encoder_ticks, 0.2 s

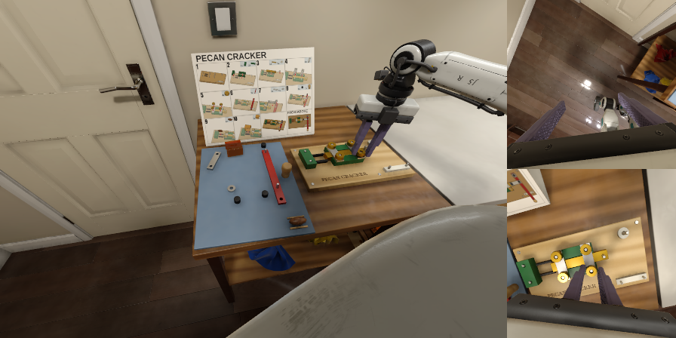R joints 55 91 -52 94 -89 93 -135, 366 -554 61, 0 0 -100, -66 -75 0, 30. L joints 146 73 -123 118 113 -102 62, 347 349 190, 0 0 -100, 33 -94 0, 128. Torso joints 324. Base. Head -29 46. Camera 140 -40 445, 61 -34 -72, -49 -87 0
2675,3083,1458,3117,1035,3107,509,30,3704,2882,652,3388,3330,890,2753,128,324,0,0,2048,1712,2570

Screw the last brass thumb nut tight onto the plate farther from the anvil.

2671,3082,1462,3117,1035,3108,362,30,3704,2882,652,3388,3330,890,2753,128,324,0,0,2048,1713,2570
